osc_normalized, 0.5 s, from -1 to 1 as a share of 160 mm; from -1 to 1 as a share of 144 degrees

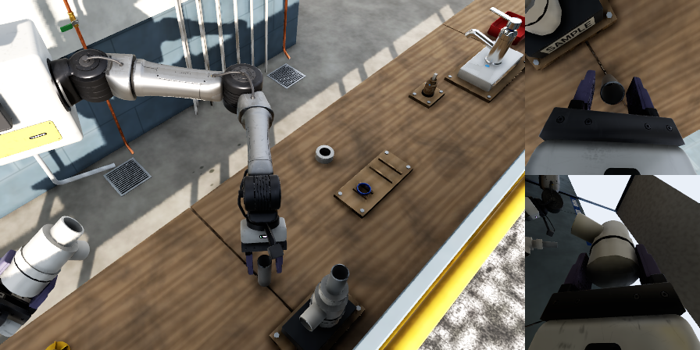R 531 39 287, -20 86 47, -47 -50 73, 67. L 611 439 98, 49 -20 -85, -37 -93 0, 51. Base. Camera 934 282 901, -55 26 -80, 43 90 0

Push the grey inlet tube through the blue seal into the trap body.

[0.000, 0.000, 0.000, 0.000, 0.000, 0.000, -0.24, 0.003, -0.001, -0.001, 0.000, 0.000, 0.000, 1.00, 0.000, 0.000, 0.000]
